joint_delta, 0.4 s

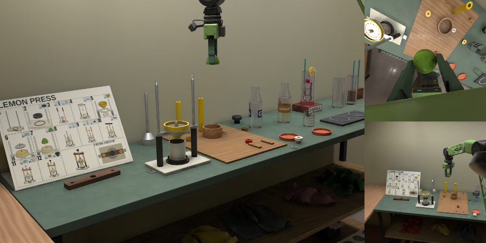R joints -3 22 91 0 67 -9, 804 38 331, 0 0 -100, 21 -98 0, 48. Torso joints 560. Base. Camera 238 1569 536, 40 -88 -25, -91 -41 -3

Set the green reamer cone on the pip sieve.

R481510448499543527496 B500500500
